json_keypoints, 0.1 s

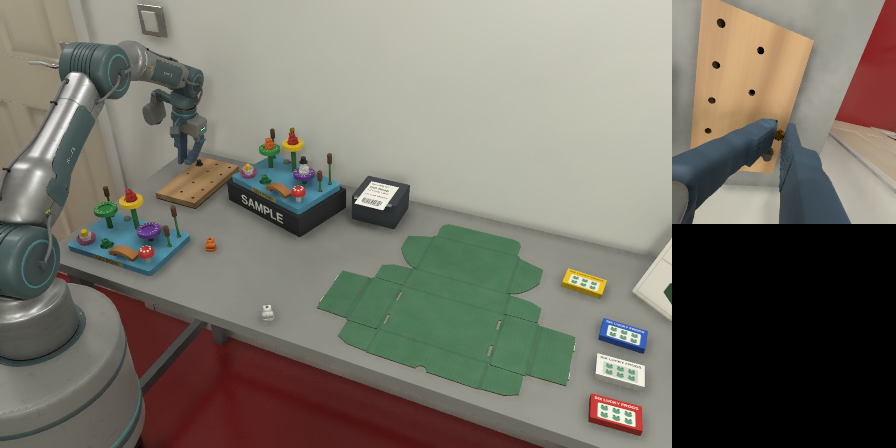R 714 201 66, 0 19 -98, -2 98 19, 11. Base. Camera -438 -874 901, 73 37 -57, 45 -89 -1
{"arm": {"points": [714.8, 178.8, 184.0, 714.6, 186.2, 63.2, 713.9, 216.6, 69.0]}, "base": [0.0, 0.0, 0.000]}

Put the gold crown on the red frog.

{"arm": {"points": [703.2, 176.6, 190.0, 703.1, 185.0, 69.5, 703.5, 213.1, 74.8]}, "base": [-0.1, 0.2, 0.000]}
